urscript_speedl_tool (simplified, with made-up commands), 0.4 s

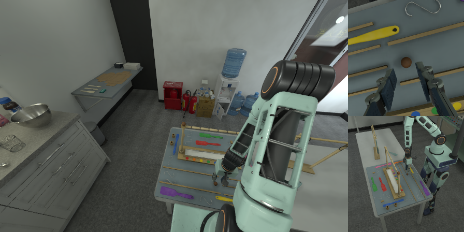R 269 755 261, 0 100 0, -99 0 17, 38. Base. Camera 1599, 0 67 74, 100 0 0

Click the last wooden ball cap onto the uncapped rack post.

speedl(in_tool([0.002, 0.001, 0.044, 0.00, 0.00, 0.00]), a=5)
rq_move(184)
set_base([0.000, 0.000, 0.000])
